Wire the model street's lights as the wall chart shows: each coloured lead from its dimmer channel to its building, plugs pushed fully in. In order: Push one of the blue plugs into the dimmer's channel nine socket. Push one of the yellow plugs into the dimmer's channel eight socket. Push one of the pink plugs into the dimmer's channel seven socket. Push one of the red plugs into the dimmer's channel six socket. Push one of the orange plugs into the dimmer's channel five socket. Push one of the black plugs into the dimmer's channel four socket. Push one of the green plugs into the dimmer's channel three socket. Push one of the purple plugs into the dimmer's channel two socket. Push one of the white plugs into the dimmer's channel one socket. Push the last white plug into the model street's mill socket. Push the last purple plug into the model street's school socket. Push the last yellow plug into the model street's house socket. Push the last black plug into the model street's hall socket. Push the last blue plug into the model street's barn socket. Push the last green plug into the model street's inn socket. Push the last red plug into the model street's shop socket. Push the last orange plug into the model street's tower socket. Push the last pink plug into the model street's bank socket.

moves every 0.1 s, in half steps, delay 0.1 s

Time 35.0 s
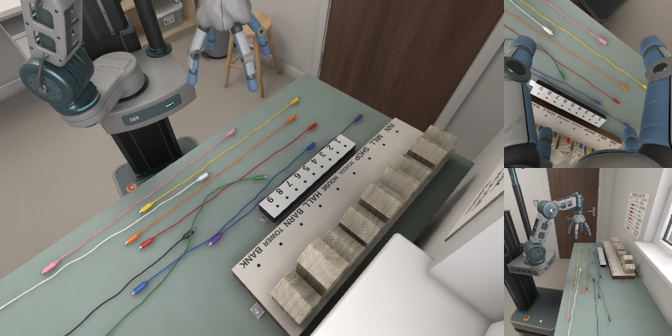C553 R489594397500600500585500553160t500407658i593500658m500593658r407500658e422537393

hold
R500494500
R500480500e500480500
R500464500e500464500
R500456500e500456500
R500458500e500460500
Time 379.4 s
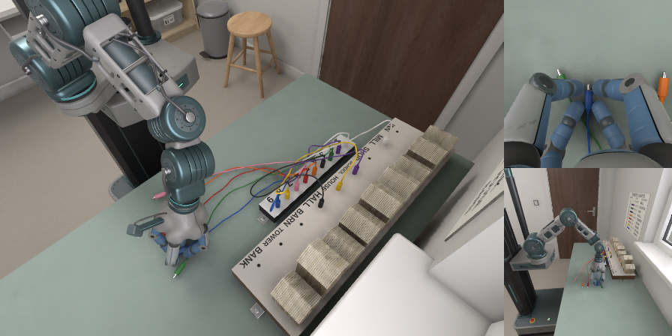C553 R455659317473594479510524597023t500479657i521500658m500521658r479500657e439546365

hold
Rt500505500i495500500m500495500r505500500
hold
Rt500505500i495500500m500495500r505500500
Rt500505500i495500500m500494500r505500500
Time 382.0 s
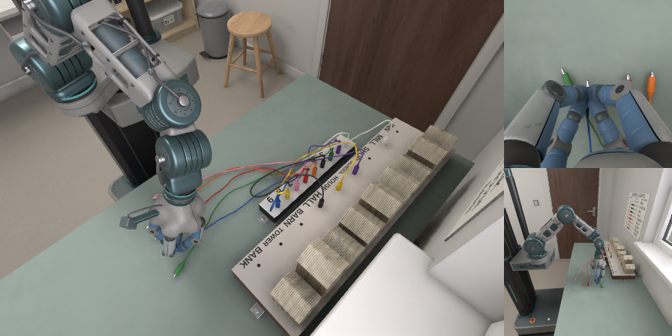C553 R455652317473594479510524597003t500490658i511500658m500513660r487500660e436542367

Rt500503498
Ri495500497
R500490500497500500500
R500470500495498497500
R515460508489494494500
R541462522484492491500
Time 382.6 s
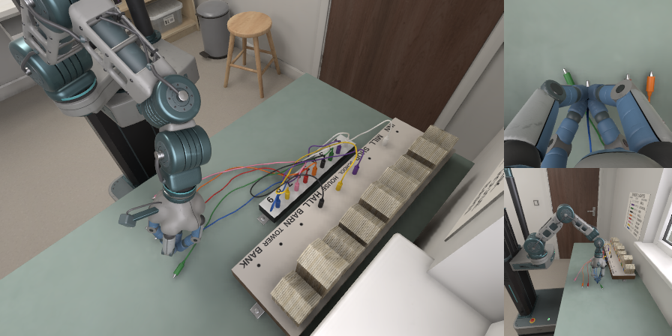C553 R456648317475594476509527596004t500490657i511500658m500513660r487500660e434539370

R569470535479490489500
R588478542475490487500t500503498i495500497e521492551
R598482547477490486500e530502548
R598484549477488486500
R593486541475488484500i496500498
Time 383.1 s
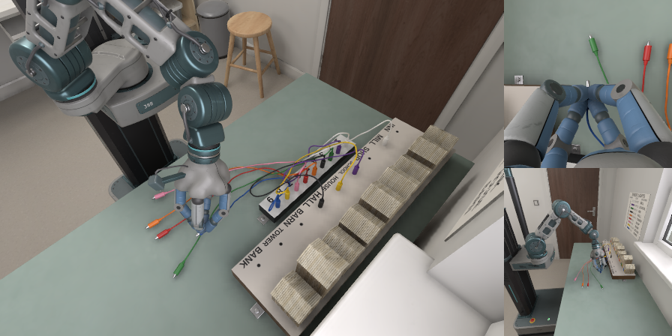C553 R477641327489589456505545589004t500490657i511500657m500513660r487500660e440536383

R581488527476488482500t500502499
R544492490476488479500
R493502444476486479500
R463512423480488483500
R471524432487492488500
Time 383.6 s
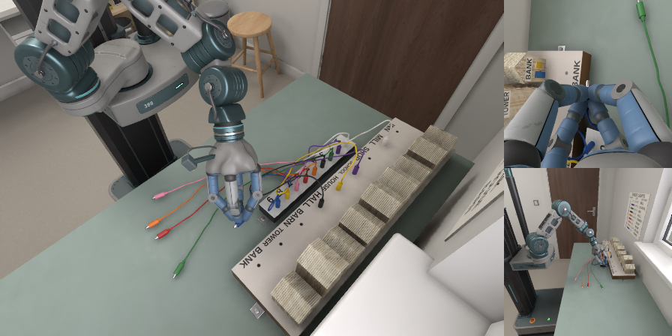C553 R489639324509577437504563577004t500490657i511500657m500513660r487500660e440538385

R493530453492496494500
R506532471
R511530482499500499500
R511528488i497500498
R509522489
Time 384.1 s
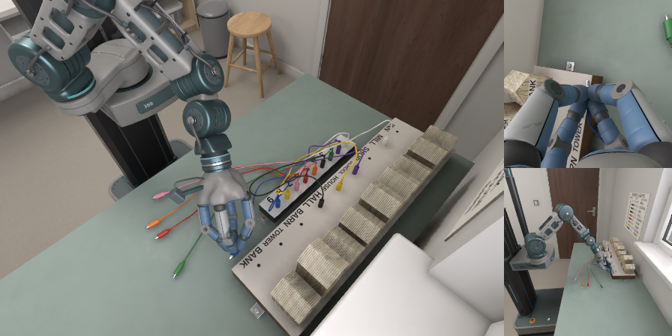C553 R489646314514573433505567574004t500490657i511500657m500513660r487500660e445544380

R506516492499502501500
R504510496497502503500
R504506499496502501500e507514502
R501504499496502501500t500500499i498500498m500491495r509500495e505514503
R503506497497502503500t500494500i504500500m500497497r503500497e508510500
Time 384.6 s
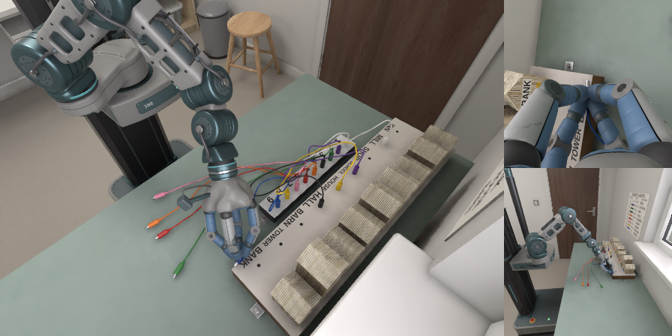C553 R490649312513572431506569573004t500490657i512500657m500513660r487500660e448548380

R503506497497504503500t500488500i511500500m500504497r496500497e514510501
R502506496496504504500t500488501i512500501m500507498r494500498e518512502
R502508496491508508500i508500501m500507499r493500499
R504508499485512511500t500498500i502500500m500507500r493500500
R506510500482516513500t500501500i499500500m500503500
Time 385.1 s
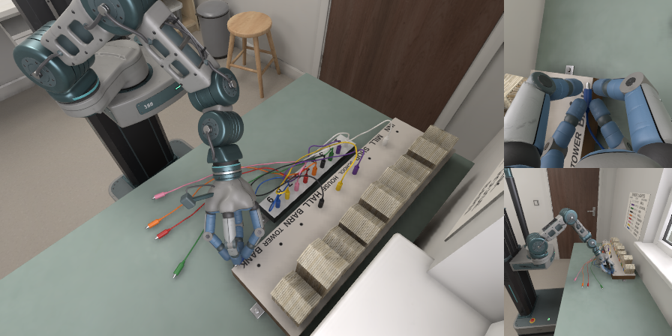C553 R491650311506568427506573568023t500476658i523500658m500519657r483500657e454552382

R506510500479518516500t500502500m500500501r496500501
R505510503478520517500t500502500i498500500
R505510503478520517500t500502500m500499500
R505506503479518516500r501500500
R505506503479518516500i499500500r502500500
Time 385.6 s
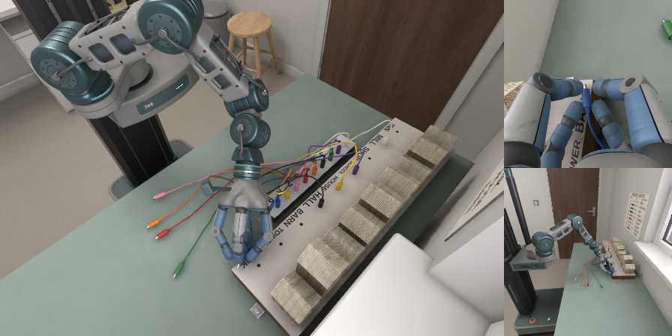C553 R492652311484552416505585552022t500479657i521500658m500520658r478500657e472567387

R504506502484514512500t500501500i499500500e540558512
Rr502500500
Rt500505500i495500500m500496500r504500500
Rt500503500i497500500m500498500r502500500
Rt500506497i491500496m500490496r509500496
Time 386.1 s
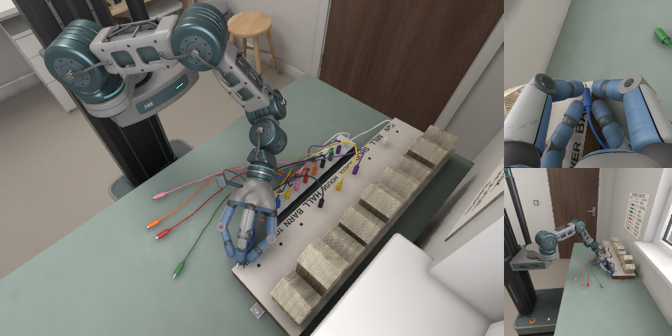C553 R492652312475543413503590544018t500482658i518500658m500519658r480500658e477574389

Rt500512493i481500489m500479489r521500489
R497502500t500514492i478500487m500474485r525500486
R497500500t500517490i475500482m500467478r531500479
R497498500t500514491i477500484
R499496501
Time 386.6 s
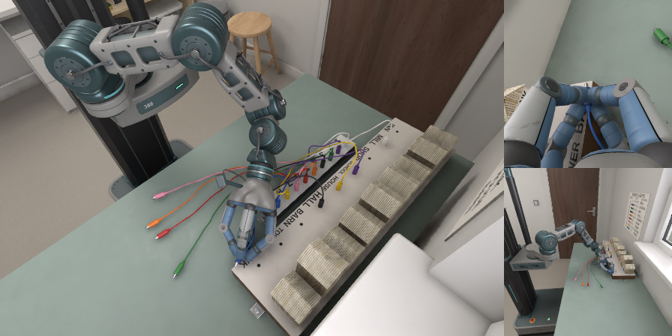C553 R492652312475543413503590544006t500491653i509500653m500516657r484500656e477574389

R497494503
R496494504
R496490504501498499500
R494484508503496497500
R490478509507496496500
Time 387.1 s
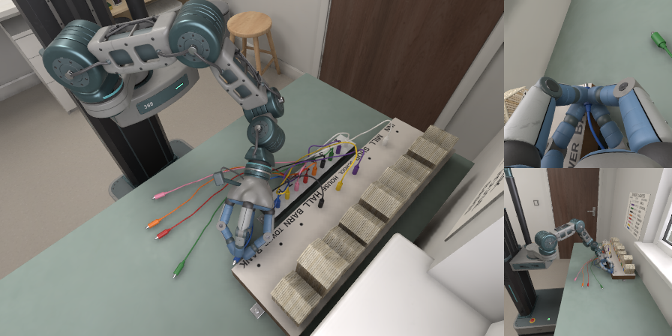C553 R491650313476544414503589545006t500490653i509500653m500515657r484500656e475570389

R485476511509494495500
R485476511509492495500
R488478508510492493500
R491484505509494495500
hold
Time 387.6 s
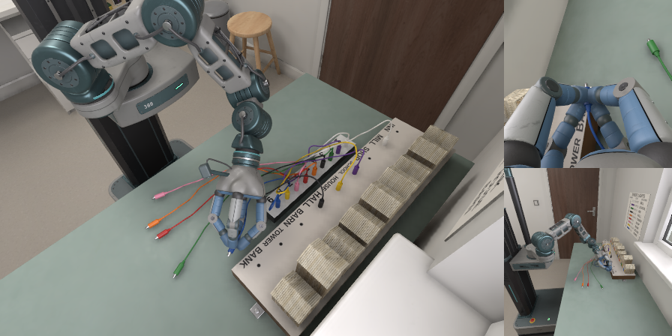C553 R488644315484552416505585552006t500490653i509500653m500515657r484500656e465558389

R500498500
hold
hold
hold
R497494503506502497500
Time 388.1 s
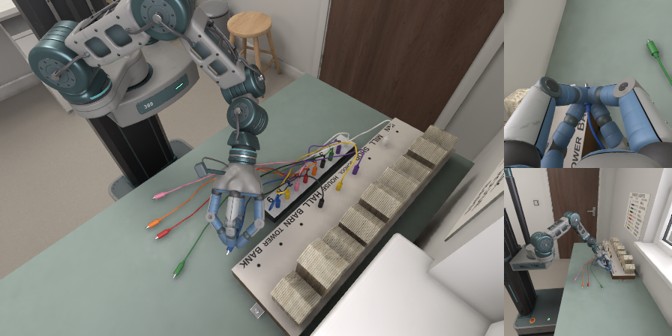C553 R488644316485553416505585553006t500490653i509500653m500515657r484500656e465558389

R494486505513504496500
R493476507522506494500
R495472507526506493500
R501466504530508489500
R510460502535508488500
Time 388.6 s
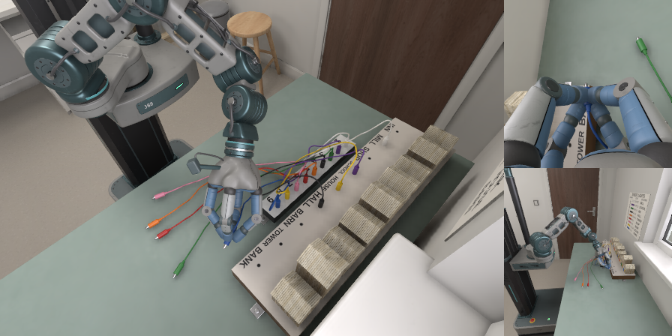C553 R487638318485569429513572568006t500490653i509500653m500515657r484500656e455546386

R517458498536508486500
R519458497536508486500
R519458497536508484500
R519458497535508482500
R519460497534510481500
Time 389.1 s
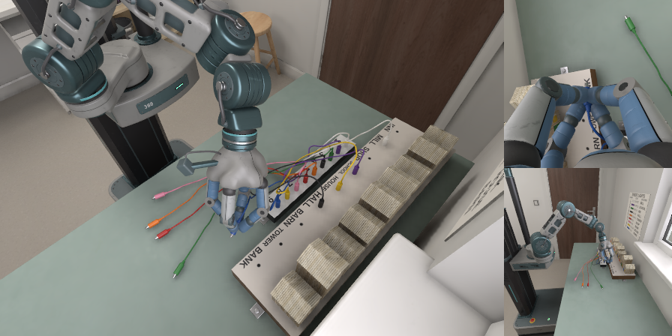C553 R492627318492590456527544586006t500490653i509500653m500515657r484500656e445537378

R520464498532510479500
R524472503532508476500
R531482507531508475500e469508469
R536490511530508473500
R537494515530508473500
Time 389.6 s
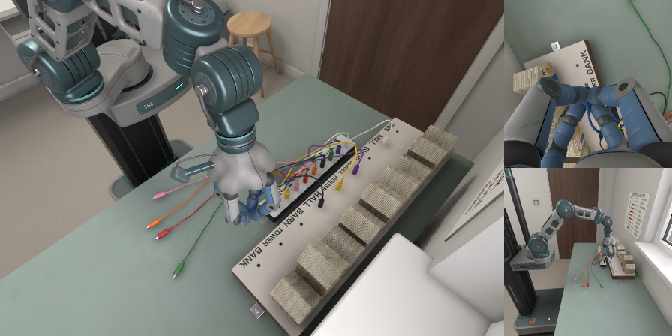C553 R500621320509598483540512591006t500490653i509500653m500515656r484500656e437537371

R537494515530508473500
R536496513530508473500
R536496513528508472500
R537496515529508469500
R540498518529508469500
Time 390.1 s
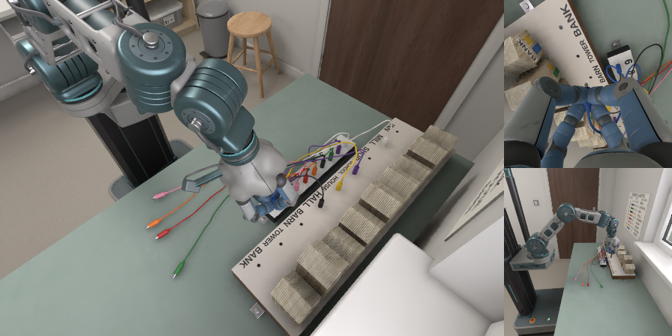C553 R510619325532594506545479587006t500490653i509500653m500515656r484500656e434540362

R543506518527508470500
R553536514521506479500
R560566510514504485500
R549580507
R524576503
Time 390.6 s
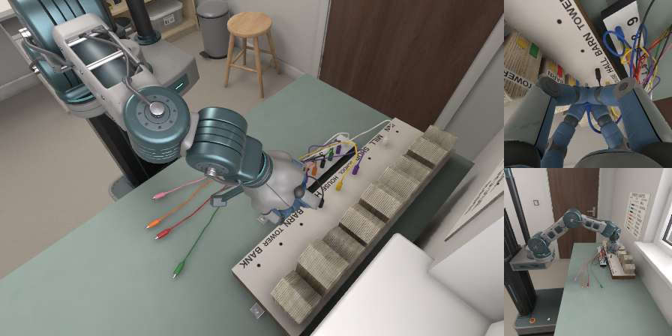C553 R524630329547586519543459580006t500490653i509500653m500515657r484500656e440549354

R507562499
R503550500
R501536501
R499524501e500516497
R500518500
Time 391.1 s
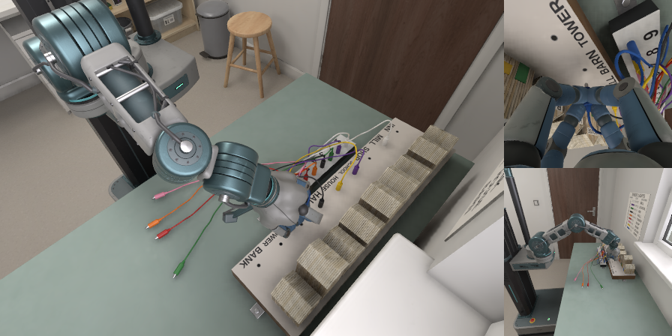C553 R525642329548586518543458580006t500490653i509500653m500515657r484500656e443555353

R500512500
R501508501
R500502500501500499500
R500500500
hold
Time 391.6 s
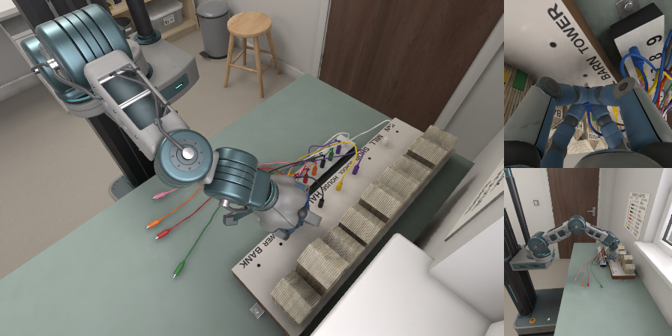C553 R525644329549585519543458580006t500490653i509500653m500515657r484500656e443556352

R500502500
R500510500
R499516499499500501500
R500516500
R499514501
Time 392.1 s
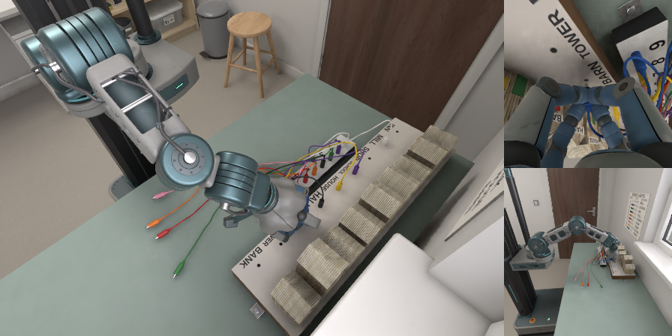C553 R525647329548586518543458580006t500490653i509500653m500515657r484500656e444557352

R499514501
R500514500
R500518500
R500520500
R500522500
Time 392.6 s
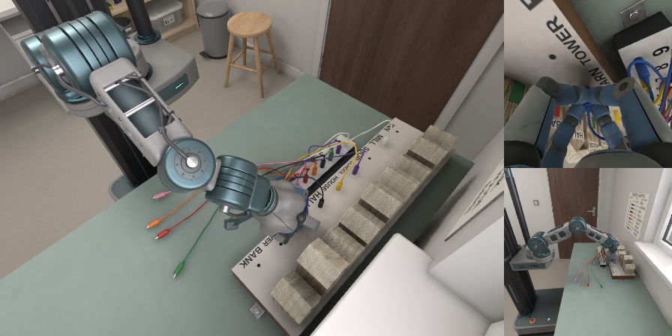C553 R525649329549585518543458580006t500490653i509500653m500515656r485500656e444558351

R500526500
hold
Rr530500480
R500514500
R500508500
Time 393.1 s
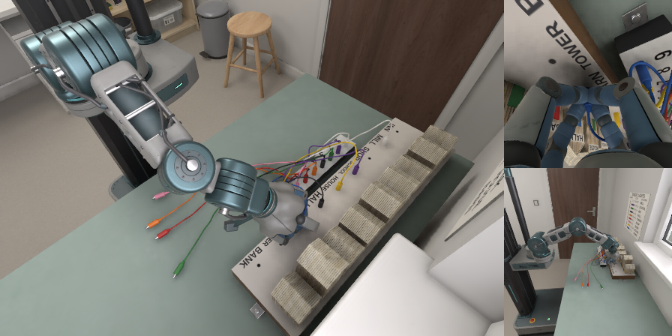C553 R525650328549585518543458580006t500490653i509500653m500515656r485500656e444559351

R501502501
R501498501
hold
R500498500
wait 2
Rt500512493i480500486m500472481r527500482
Rt500502498i493500495m500485491r514500492
Rt500491503i509500503m500502499r498500500
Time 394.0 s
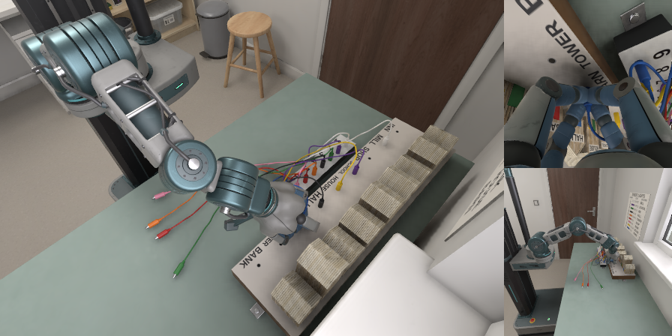C553 R524650329548586518543458580007t500490654i509500653m500516657r484500656e444559351

Rt500487504i514500504m500508501r492500501
Rt500487504i515500504m500508501r492500501
Rt500494502i509500503m500508501r493500501
Rt500495502i505500502r498500501
R500502500i501500500
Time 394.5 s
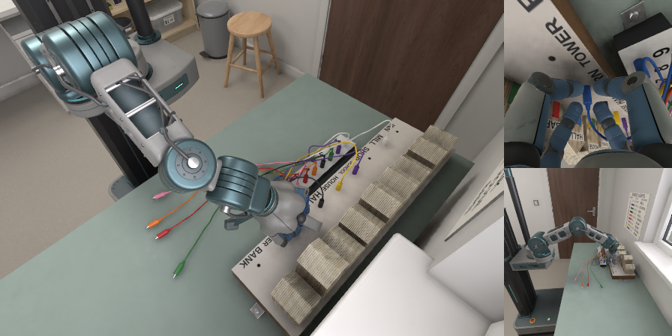C553 R525649329548586518543458580027t500479657i524500658m500525657r476500658e444558351

Rr501500500
Rt500495502m500500501
hold
R500502500t500494502m500499500
R500500500
R500498500t500494502m500499500
R499494499
R499486499m500499500
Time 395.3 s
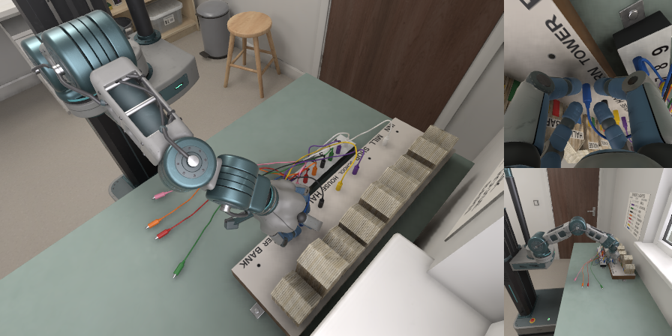C553 R525648329548586518543459580031t500474658i524500657m500524658r476500657e444558352

R496476498t500499500
R489468499t500503499
R480458496t500504499
R469450493t500503499
R469440495498496504500t500503499i498500499m500496499r503500499
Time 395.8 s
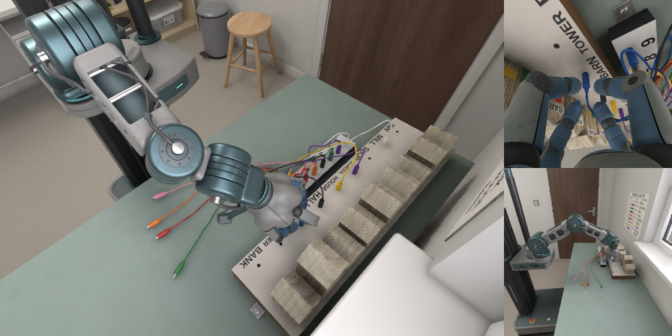C553 R520639328548586518544459580029t500476658i524500657m500524658r476500657e439552353

R480430505497488511500t500508497i489500496m500488495r511500496
R488422513495480518500t500503499i497500499m500496499r503500499
R486412518492474524500t500507497i490500496m500490495r510500495
R469422525489472526500t500499501i501500501m500501501r499500501
R446448532487472525500t500503499i495500498m500495498r506500498e488472529
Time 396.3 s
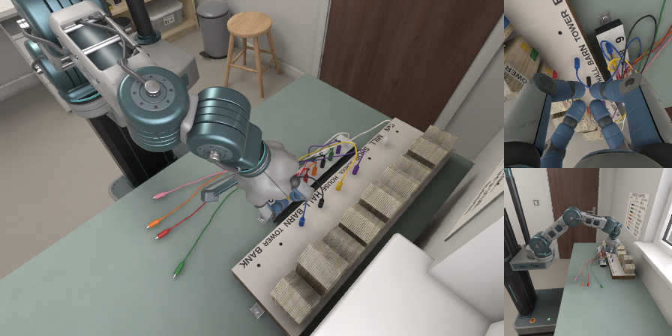C553 R514618331530593519534471589012t500483655i515500654m500514654r485500654e439542358

R426476537486472523500t500496502i506500503m500507503r494500503e467480535
R409494539486470523500i505500503m500507503r494500503e451476547
R406504539484470525500e446480556
R409510530483472523500e451484557
R413522508482472522500
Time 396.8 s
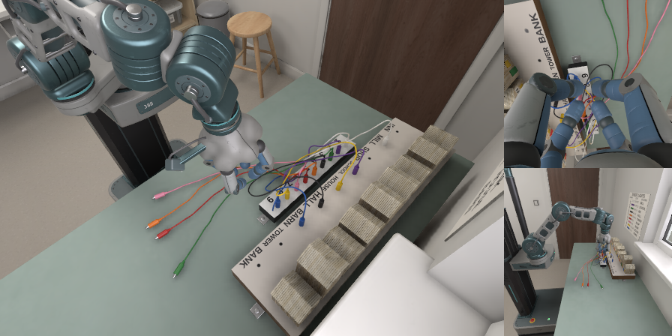C553 R490616340507599509514490599022t500479657i520500657m500521657r480500657e426537370

R423540477480472520500
R432550454479472519500
R432556442478472520500
R434558441476472518500
R438562443475472517500
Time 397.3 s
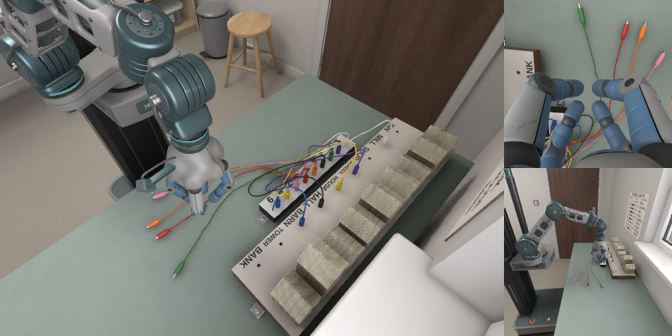C553 R470629328491599491488508599023t500479657i521500657m500521657r479500657e424538375

R450562453475474514500
R469560469478478512500
R484552479484484509500
R494542487488488505500e513522502
R496532493490492504500
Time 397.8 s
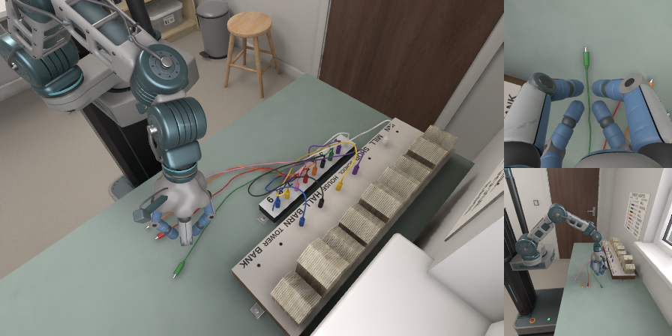C553 R462643319485595473469521593023t500479657i521500657m500521657r479500657e427542375

R496522496491494502500
R499514496
hold
hold
hold
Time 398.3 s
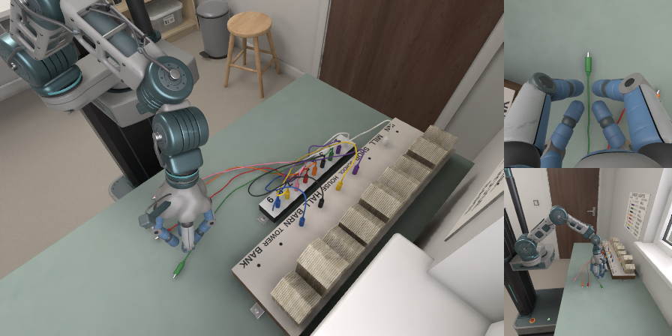C553 R462647318485594469467524591023t500479657i521500657m500521657r479500657e428543375

R495510488
R486522475
R479532462500502500500
R480534456
R482532462500502500500
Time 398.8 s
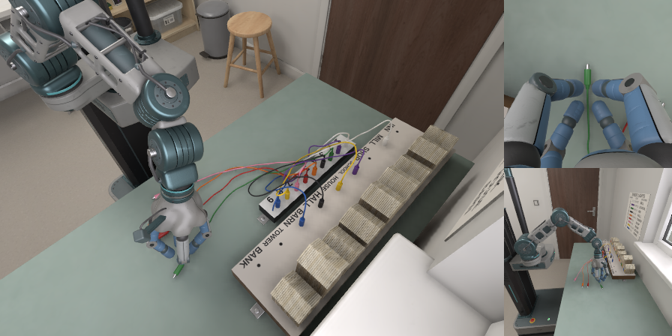C553 R458653311484594470468524592023t500479657i521500657m500521657r479500657e429547369

R486528475
R492522485
R496518493
R499514496
R499510499
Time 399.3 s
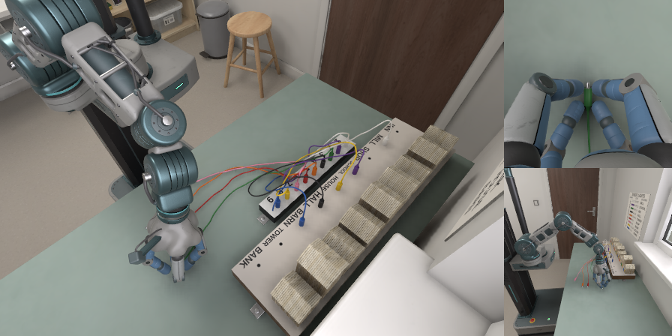C553 R456659307484594470468524592023t500479657i521500657m500521657r479500657e429551366

hold
hold
R500500500t500504500i495500500m500495500r505500500
hold
Rt500505500i495500500m500495500r505500500
Rt500505500i495500500m500495500r505500500
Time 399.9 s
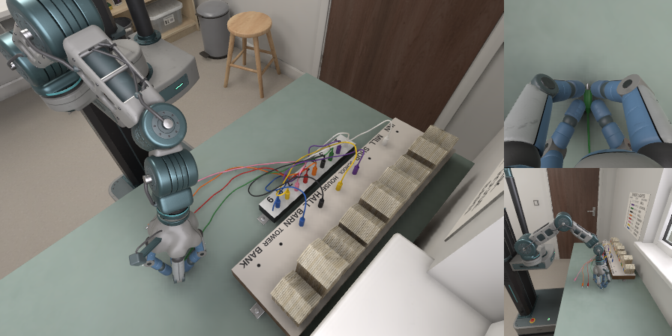C553 R456659307484594470468524592016t500483657i517500657m500517658r483500658e430552366

Rt500505500i495500500m500494500r500500499
Rt500505500i495500500m500494499r500500499
Rt500505500i495500500m500493499
Rt500505500i495500500m500493499
Rt500506500i494500500m500493499
